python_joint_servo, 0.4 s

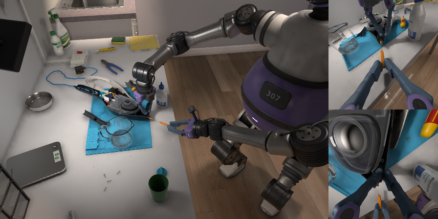R joints 45 49 -44 90 -119 98 114, 511 -375 44, 1 -1 -100, -100 -5 -1, 2. L joints 73 -4 -116 75 -24 -18 -70, 477 -237 30, 36 -85 -39, -92 -39 0, 6. Torso joints 133. Camera 934 297 800, -45 -57 -69, -78 62 -1
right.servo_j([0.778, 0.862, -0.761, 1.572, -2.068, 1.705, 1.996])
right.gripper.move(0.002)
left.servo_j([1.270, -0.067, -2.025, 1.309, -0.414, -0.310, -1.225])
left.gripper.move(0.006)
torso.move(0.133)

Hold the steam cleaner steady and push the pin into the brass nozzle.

right.servo_j([0.779, 0.861, -0.761, 1.571, -2.067, 1.706, 1.997])
right.gripper.move(0.000)
left.servo_j([1.264, -0.096, -2.022, 1.265, -0.410, -0.294, -1.222])
left.gripper.move(0.000)
